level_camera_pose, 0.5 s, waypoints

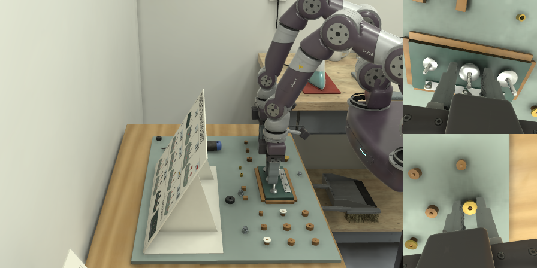R 218 747 1484, 0 100 0, -2 0 100, 21. L 211 735 1215, -1 100 0, -2 0 100, 37. Base. Camera 781, 0 44 90, 100 0 0
R555687621500600500498500600021 L553684554499600500498500600037 B500500500

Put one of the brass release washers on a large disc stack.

R554684616500600500498500600015 L553678554
